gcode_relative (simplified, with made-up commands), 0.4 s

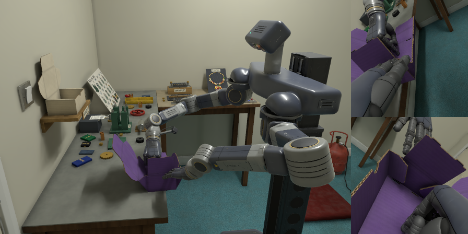R 482 -27 814, 1 25 -97, 2 97 25, 0, tips 21 44 80, 17 47 124, 6 44 75, -10 40 66, -23 39 60. L 378 172 850, 1 -4 -100, -43 90 -4, 30, tips 56 -104 74, 27 -144 96, 4 -154 100, -18 -145 98, -40 -123 85. Base. Camera 492 1001 1466, -8 -93 -36, -100 9 0

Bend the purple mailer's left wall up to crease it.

T1 M100 (index) 0.2 1.4 -0.4
T2 G91 G1 X4.3 Y62.3 Z-0.1 A1.1 B-6.2 C-3.7 S29.9
T2 M100 (middle) 0.6 -1.4 -0.7
